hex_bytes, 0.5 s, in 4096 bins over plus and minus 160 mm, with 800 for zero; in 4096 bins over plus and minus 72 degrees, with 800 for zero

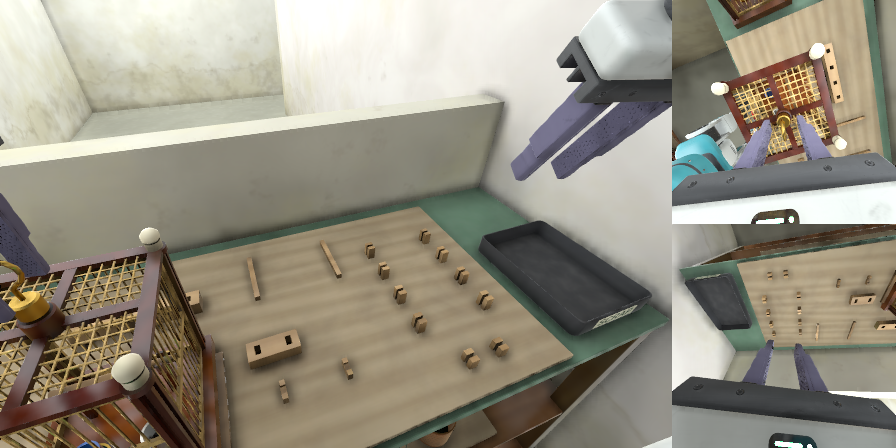R 235 161 323, -5 87 49, -100 0 -9, 39. L -315 233 208, 0 100 0, -16 0 99, 48. Base. Head -25 37. Camera 589, 0 60 80, 100 0 0

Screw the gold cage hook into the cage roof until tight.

800800800800800800B2F8048007FD7FC8061C79F6800800800800800
